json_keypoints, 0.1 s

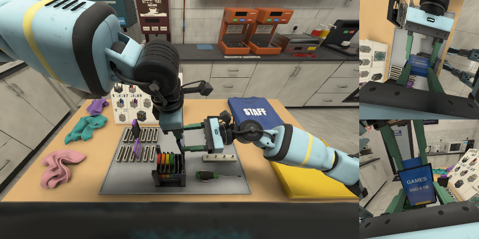R 372 -17 228, 2 98 -18, 99 1 17, 69. L 361 3 292, 17 -16 -97, -98 -2 -17, 39. Base. Head 0 46. Camera 115 0 588, 69 0 -72, 0 -100 0
{"right": {"points": [370.0, -134.7, 249.6, 328.0, -17.2, 220.9, 415.8, -16.0, 235.8]}, "left": {"points": [340.1, 22.2, 408.7, 332.1, 2.7, 287.0, 390.1, 3.7, 297.2]}, "base": [0.0, 0.0, 0.000], "head": [0.002, 0.803]}

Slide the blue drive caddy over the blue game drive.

{"right": {"points": [370.1, -134.7, 249.5, 312.7, -17.5, 218.2, 431.1, -15.7, 238.4]}, "left": {"points": [340.1, 22.3, 408.5, 336.7, 2.7, 287.6, 385.9, 3.5, 296.4]}, "head": [0.004, 0.803]}
